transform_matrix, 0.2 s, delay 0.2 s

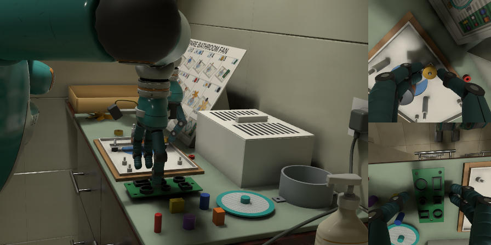R 355 -225 65, -1 0 -100, 0 100 0, 73, tips 0 -46 145, 12 45 147, -12 45 147. L 469 34 52, 0 0 -100, 75 -66 0, 25, tips 0 21 146, 12 -20 146, -12 -21 147. Base. Camera 128 -963 362, 36 90 -25, 93 -35 6
right matrix: -1.000 0.000 -0.005 0.355 0.000 1.000 0.002 -0.225 0.005 0.002 -1.000 0.065; gripper: 0.073; thumb: 0.000 -0.046 0.145; index: 0.012 0.045 0.147; middle: -0.012 0.045 0.147
left matrix: 0.658 0.753 0.001 0.469 0.753 -0.658 -0.004 0.034 -0.002 0.003 -1.000 0.052; gripper: 0.025; thumb: 0.000 0.021 0.146; index: 0.012 -0.020 0.146; middle: -0.012 -0.021 0.147
base: 0.000 0.000 0.000

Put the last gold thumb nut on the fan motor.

right gripper: 0.074
left matrix: 0.728 0.686 0.001 0.469 0.686 -0.728 -0.005 0.033 -0.002 0.004 -1.000 0.052; gripper: 0.015; thumb: 0.000 0.019 0.146; index: 0.012 -0.012 0.146; middle: -0.012 -0.011 0.146
